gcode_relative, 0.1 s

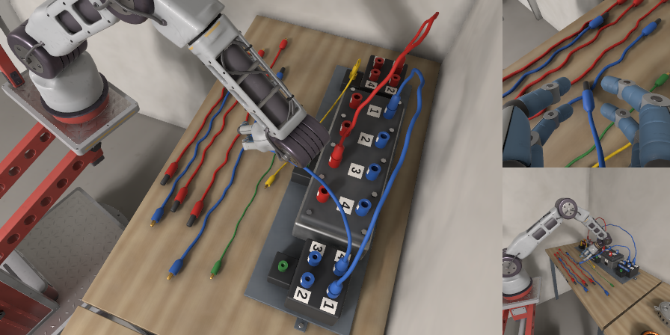R 495 -468 91, 31 64 -70, 90 -43 0, 34, tips 18 -25 146, 18 25 147, -18 25 147, -18 -25 147. Base. Camera 30 -827 852, 41 34 -85, 64 -77 1

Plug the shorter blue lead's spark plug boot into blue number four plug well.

G91 G1 X2.2 Y2.5 Z-9.6 A-2.9 B1.3 C1.4 S18.0
